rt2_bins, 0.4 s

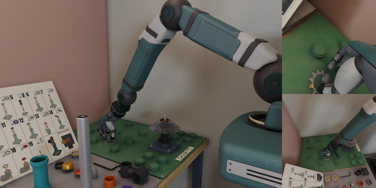R 683 -39 8, 0 0 -100, 100 -9 0, 6, tips 17 30 105, 19 59 105, 6 44 72. Base. Camera 4 632 405, 58 -79 -20, -81 -59 -1

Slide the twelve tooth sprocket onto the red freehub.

0 128 128 123 128 128 128 230 128 129 127 129 127 128 128 128 128 128 128 128
